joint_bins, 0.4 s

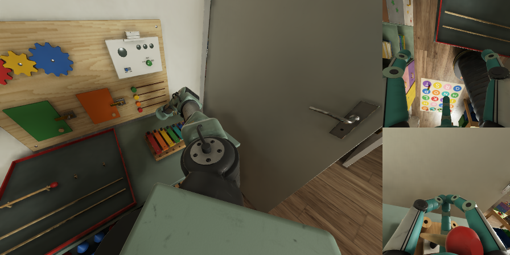R joints 76 67 -127 53 115 -150 -73, 187 -792 142, -83 -55 2, -55 83 1, 0, tips 0 -8 147, 6 3 148, -6 3 148. L joints 113 19 -104 70 -105 113 -78, 578 117 291, 0 0 -100, 0 -100 0, 142, tips 0 82 147, 71 -41 147, -71 -41 147. Torso joints 247. Base. Head -75 41. Camera 48 -84 591, 20 -72 -66, -96 -27 0

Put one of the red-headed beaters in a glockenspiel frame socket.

127 125 127 126 132 126 130 0 128 128 128 128 128 128 127 128 128 128 128 128 128 128 128 128 255 128 128 128 128 128 128 128 128 128 128 128 128 128 128 128
